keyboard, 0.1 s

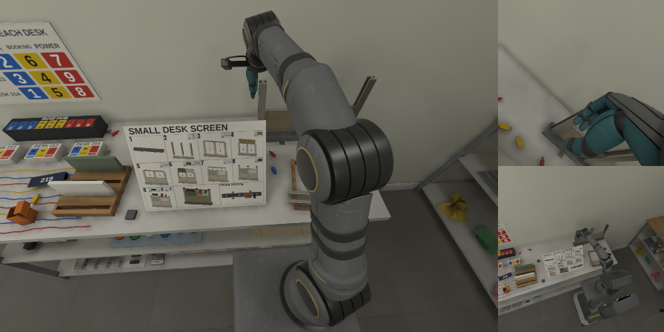R 11 374 551, 0 100 -6, -1 6 100, 22, tips 13 22 105, 17 57 106, 4 56 105. Base. Camera 694, 0 81 59, 100 0 0

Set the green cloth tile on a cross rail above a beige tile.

> w1 x1 B -2 24 0.0
